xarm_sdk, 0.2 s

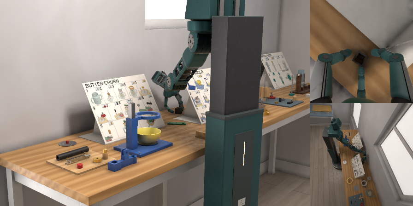R 578 -302 32, -15 -35 -93, -39 88 -26, 57, tips 0 -37 153, 32 19 152, -32 19 152. Base. Camera -1184 1238 567, 77 -60 -21, -61 -79 0
arm.set_servo_cartesian([578.1, -302.4, 31.6, -164.1, -15.7, -160.4])
arm.set_gripper_position(330)
arm.move_thumb(0.0, -36.8, 152.6)
arm.move_index(32.1, 18.5, 152.3)
arm.move_middle(-32.1, 18.6, 152.2)
base.move(0.0, 0.0, 0.0)

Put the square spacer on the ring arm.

arm.set_servo_cartesian([577.8, -302.3, 31.5, -164.1, -15.7, -160.4])
arm.set_gripper_position(287)
arm.move_thumb(0.0, -31.8, 152.6)
arm.move_index(28.1, 16.6, 152.3)
arm.move_middle(-28.1, 16.6, 152.2)
